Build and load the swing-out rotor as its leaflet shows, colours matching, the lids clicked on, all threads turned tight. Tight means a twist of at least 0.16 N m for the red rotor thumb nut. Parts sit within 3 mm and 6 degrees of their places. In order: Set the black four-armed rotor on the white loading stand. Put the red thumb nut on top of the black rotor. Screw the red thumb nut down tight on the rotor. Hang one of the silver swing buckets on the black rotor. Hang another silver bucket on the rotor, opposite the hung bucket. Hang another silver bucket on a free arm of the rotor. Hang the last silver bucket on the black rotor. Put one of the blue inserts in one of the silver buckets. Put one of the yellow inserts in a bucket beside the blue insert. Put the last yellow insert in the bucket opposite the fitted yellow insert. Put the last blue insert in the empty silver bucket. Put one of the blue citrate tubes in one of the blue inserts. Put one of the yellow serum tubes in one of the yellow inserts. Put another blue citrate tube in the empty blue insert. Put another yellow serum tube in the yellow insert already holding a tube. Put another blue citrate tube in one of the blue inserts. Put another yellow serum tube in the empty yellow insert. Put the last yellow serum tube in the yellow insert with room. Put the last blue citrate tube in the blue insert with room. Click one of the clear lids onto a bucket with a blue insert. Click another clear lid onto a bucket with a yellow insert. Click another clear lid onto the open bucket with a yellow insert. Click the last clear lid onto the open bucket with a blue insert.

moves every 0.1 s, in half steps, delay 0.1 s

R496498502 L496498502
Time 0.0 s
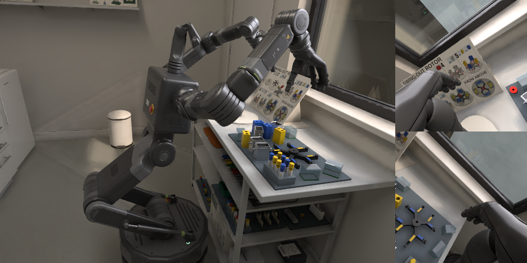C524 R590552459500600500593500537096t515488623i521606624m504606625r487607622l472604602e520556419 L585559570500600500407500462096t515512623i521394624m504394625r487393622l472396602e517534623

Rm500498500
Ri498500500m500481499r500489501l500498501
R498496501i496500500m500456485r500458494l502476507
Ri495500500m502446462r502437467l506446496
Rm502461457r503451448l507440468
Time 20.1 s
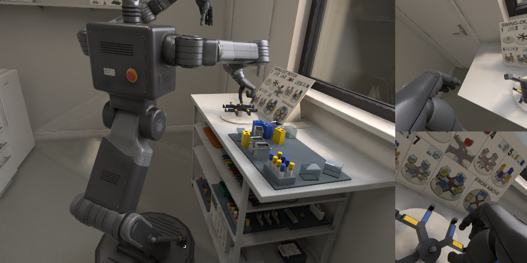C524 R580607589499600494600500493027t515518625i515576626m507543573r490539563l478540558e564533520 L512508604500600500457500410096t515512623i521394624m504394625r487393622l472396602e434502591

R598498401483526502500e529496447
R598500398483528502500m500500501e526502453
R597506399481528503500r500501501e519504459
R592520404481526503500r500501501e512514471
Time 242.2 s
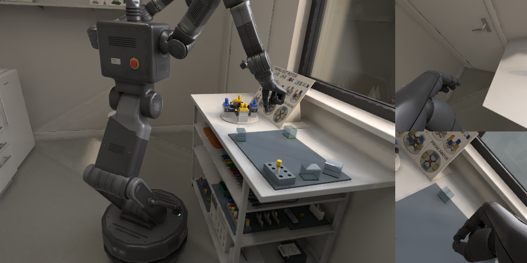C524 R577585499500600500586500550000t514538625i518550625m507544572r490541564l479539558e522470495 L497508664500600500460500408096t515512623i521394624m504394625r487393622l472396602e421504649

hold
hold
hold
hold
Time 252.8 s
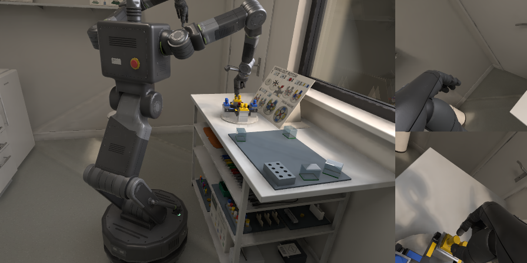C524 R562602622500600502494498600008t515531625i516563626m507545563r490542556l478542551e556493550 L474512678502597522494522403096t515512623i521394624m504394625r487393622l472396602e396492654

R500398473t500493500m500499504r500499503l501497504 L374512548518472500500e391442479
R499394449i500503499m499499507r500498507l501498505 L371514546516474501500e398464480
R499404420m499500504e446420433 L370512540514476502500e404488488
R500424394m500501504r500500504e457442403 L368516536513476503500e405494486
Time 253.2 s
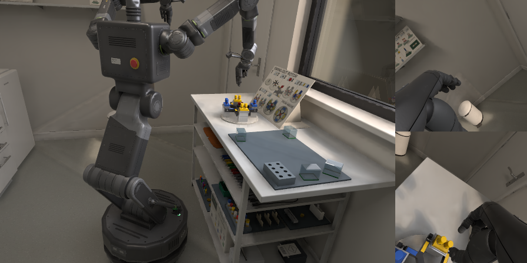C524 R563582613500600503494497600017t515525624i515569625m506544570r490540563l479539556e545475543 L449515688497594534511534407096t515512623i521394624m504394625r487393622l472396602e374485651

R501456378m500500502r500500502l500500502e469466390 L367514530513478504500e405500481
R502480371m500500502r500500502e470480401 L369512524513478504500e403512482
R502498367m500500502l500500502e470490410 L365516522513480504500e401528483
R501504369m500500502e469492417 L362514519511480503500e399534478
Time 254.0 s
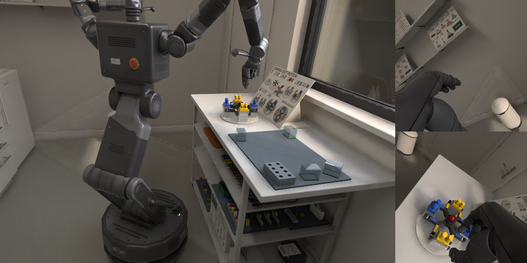C524 R563578565500600504494496600017t515524624i515569625m506544574r490540566l478539559e533470508 L393521696481587546534550420096t515512623i521394624m504394625r487393622l472396602e333497640

R500508460 L354516496510484506500e402580440
R502506481 L360518493509484504500e412592437
L377514493506486504500
L399510491505488504500
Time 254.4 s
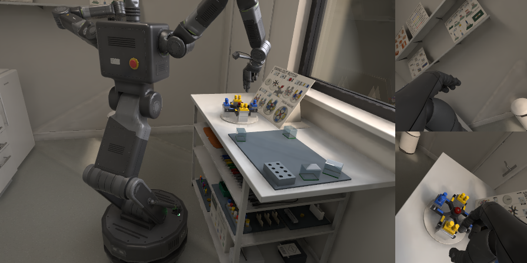C524 R563579559500600503494497600017t515524624i515569625m506544574r490540566l478539559e532471506 L362524694473583549541556428096t515512623i521394624m504394625r487393622l472396602e315514628

L431506493505492504500
L460504496502494504500
L482502500
hold
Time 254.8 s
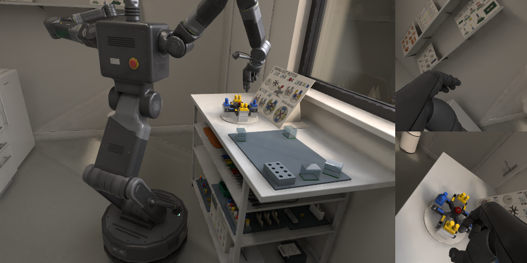C524 R563580559500600503494497600017t515524624i515569625m506544574r490540566l478539559e532471506 L354525693470582549542557430096t515512623i521394624m504394625r487393622l472396602e310523622

L502500504500500500500
hold
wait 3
R503500505 L502498504
L503498505
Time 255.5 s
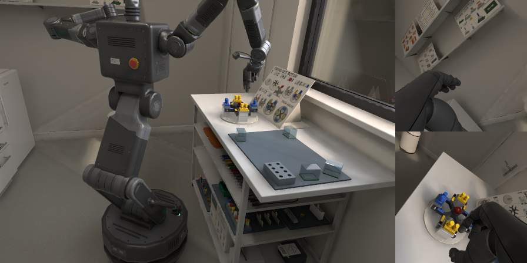C524 R563580560500600503494497600017t515524624i515569625m506544574r490540566l478539559e532471507 L354525693470582549542557430096t515512623i521394624m504394625r487393622l472396602e310523622

hold
hold
R501500502
hold
B500500498
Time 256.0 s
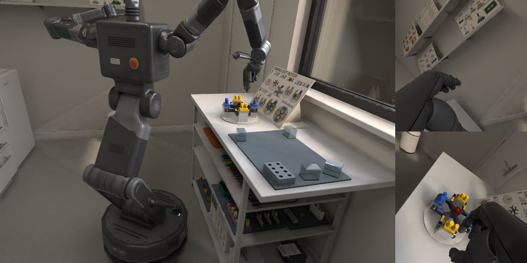C524 R564580560500600503494497600017t515524624i515569625m506544574r490540566l478539559e533471507 L355525694470582549542557430096t515512623i521394624m504394625r487393622l472396602e310522622

B498502492
B494504481
B491507469
B488509457
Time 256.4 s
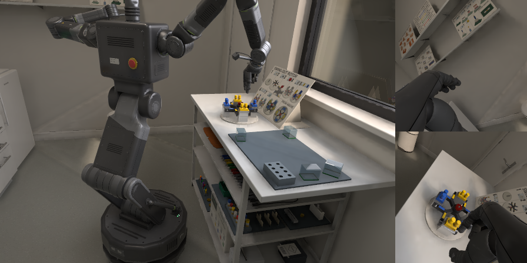C524 R562580553500600502499498600017t515524624i515569625m506544574r490540566l478539559e528471501 L360525696473582550539557428096t515512623i521394624m504394625r487393622l472396602e311522627

B485511448
B483513439
L498500501 B481515431
B480517425
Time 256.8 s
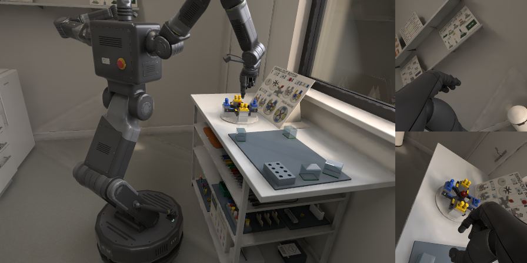C524 R551580526500600503516497599017t515524624i515569625m506544574r490540566l478539559e509471481 L376525702482582554526557422096t515512623i521394624m504394625r487393622l472396602e317522643

B479518421
B478519418
B478518417
B478518420
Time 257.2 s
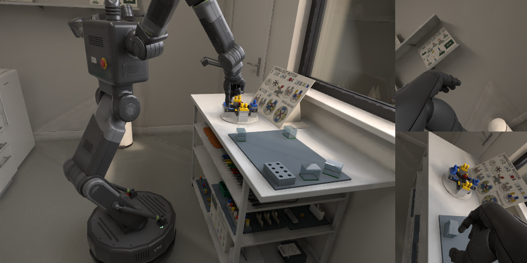C524 R530580495501600502538497592017t515524624i515569625m506544574r490540566l478539559e479471460 L400525706495582557508557418096t515512623i521394624m504394625r487393622l472396602e329522662

B479517422
B480516427
B482515432
B483513439
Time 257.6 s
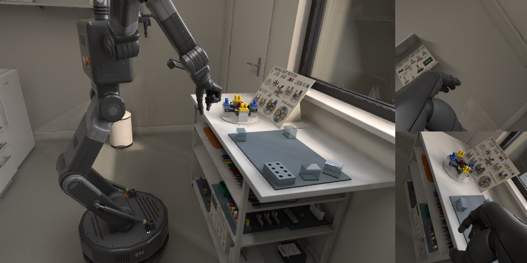C524 R505580470502600502557497582017t515524624i515569625m506544574r490540566l478539559e447471448 L423525705507582557490557419096t515512623i521394624m504394625r487393622l472396602e345522677

B486511450
B489509459
B492506471
B495503483
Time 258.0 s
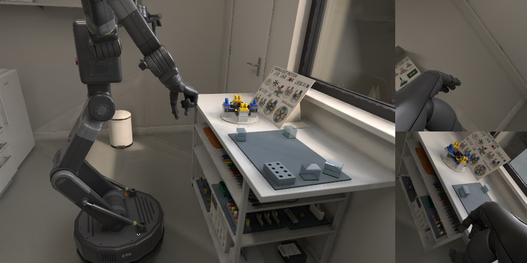C524 R487580459502600502567497574017t515524624i515569625m506544574r490540566l478539559e428471444 L436525702514582556480557421096t515512623i521394624m504394625r487393622l472396602e355522684

hold
hold
hold
hold
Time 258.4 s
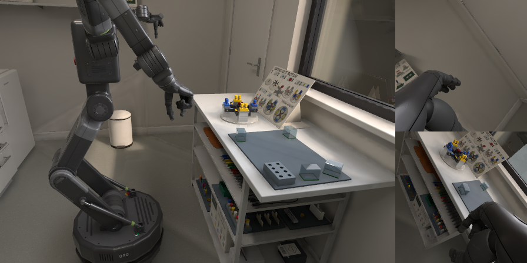C524 R486580458502600502568497574017t515524624i515569625m506544574r490540566l478539559e426471444 L438525702515582555479557421096t515512623i521394624m504394625r487393622l472396602e355522684

hold
hold
R503500501
R507506496
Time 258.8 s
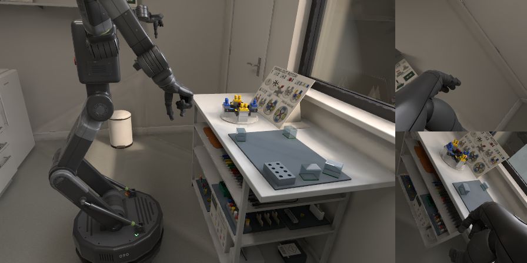C524 R486580458502600502568497574017t515524624i515569625m506544574r490540566l478539559e426471443 L437525702515582555479557421096t515512623i521394624m504394625r487393622l472396602e355522684

R512514492499502498500
R518524486499504498500
R524534481498506496500e520528478
R528548475496508497500e528536475
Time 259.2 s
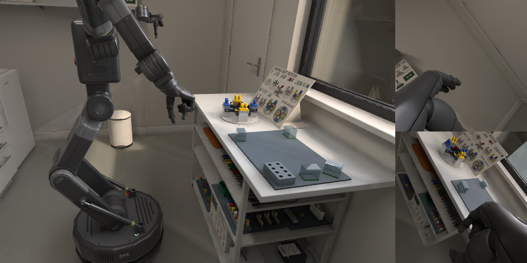C524 R489584456503600501569497572017t515524624i515569625m506544574r490540566l478539559e429475440 L437525702515582555479557421096t515512623i521394624m504394625r487393622l472396602e355522684

R527560470496510497500e529546469
R527572466495512498500e529558465
R526582462494514501500e530568462
R523598461492514502500e532580461
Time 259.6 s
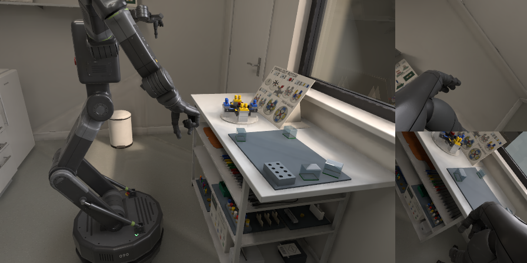C524 R495601448504600497576499566017t515524624i515569625m506544574r490540566l478539559e435486434 L437525702515582555479557421096t515512623i521394624m504394625r487393622l472396602e355523684

R517608462491516505500e533588463
R510620463492520506500e529600465
R506628468491524509500e524608468
R503634479493528513500
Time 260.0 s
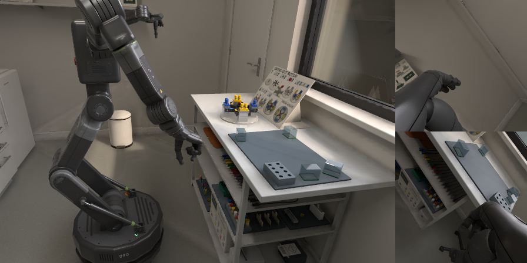C524 R496622441499600493583505556017t515524624i515569625m506544574r490540566l478539559e441505427 L437525701515582555479557421096t515512623i521394624m504394625r487393622l472396602e355523684

R500632491495532516500
R500632504500538518500
R501630520503544519500
R501626533504550521500
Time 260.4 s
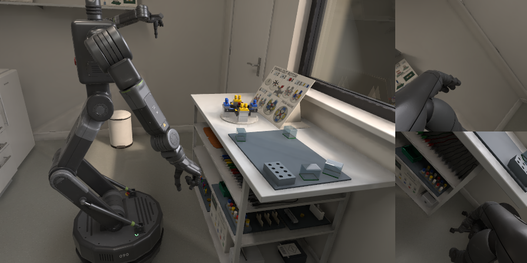C524 R495649441485599494593516533017t515524624i515569625m506544574r490540566l478539559e445530424 L437525701515582555479557421096t515512623i521394624m504394625r487393622l472396602e355523684

R501620547506552524500
R496614558508554525500
R486610570509554527500
R477604577508552529500
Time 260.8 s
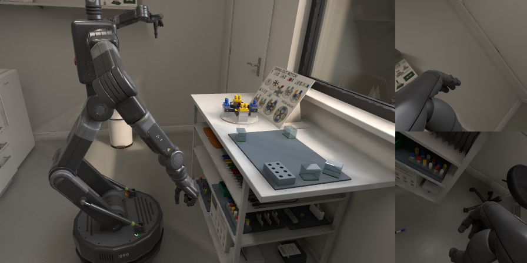C524 R492673453468594509595533499017t515524624i515569625m506544574r490540566l478539559e445555429 L437525701515582555479557421096t515512623i521394624m504394625r487393622l472396602e355523684

R468594586508548529500
R463584591507542530500
R460574592507538530500
R456564594507536532500
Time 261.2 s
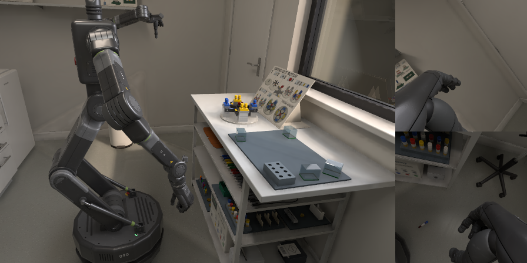C524 R484691471453584527581553474017t515524624i515569625m506544574r490540566l478539559e446575440 L437525702515582555479557421096t515512623i521394624m504394625r487393622l472396602e355523684

R453552589507532530500
R458542584507528528500e492556551
R460534576506522524500e491550547
R464526566505518522500
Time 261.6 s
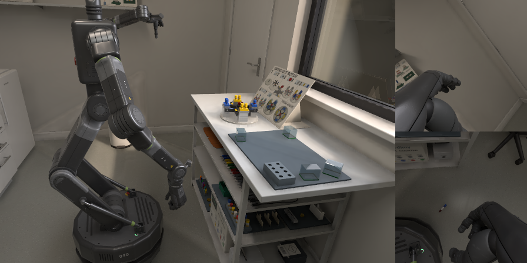C524 R475699489444572541562569463017t515524624i515569625m506544574r490540566l478539559e445586451 L437525702515582555479557421096t515512623i521394624m504394625r487393622l472396602e355522684

R471518553503514519500
R480512540502510513500
R487506527502506508500
R493502513
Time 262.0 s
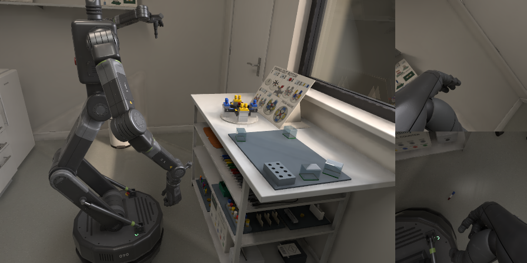C524 R470702498441566547552575460017t515524624i515569625m506544574r490540566l478539559e444591456 L437525702515582555479557421096t515512623i521394624m504394625r487393622l472396602e355522684

R499500503
hold
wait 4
R501500497
hold
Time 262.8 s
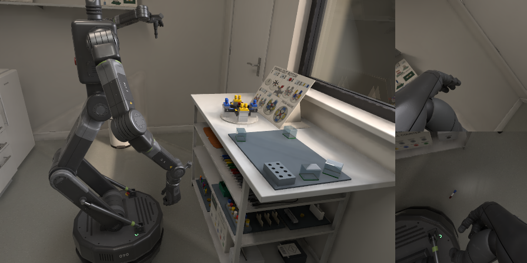C524 R470702498441566547552575460017t515524624i515569625m506544574r490540566l478539559e444591456 L437525702515582555479557421096t515512623i521394624m504394625r487393622l472396602e355522684

hold
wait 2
R500502500 L502504499
R500510500e492514502 L502510499e503514501
R500518500e489526501 L503518501e503524501
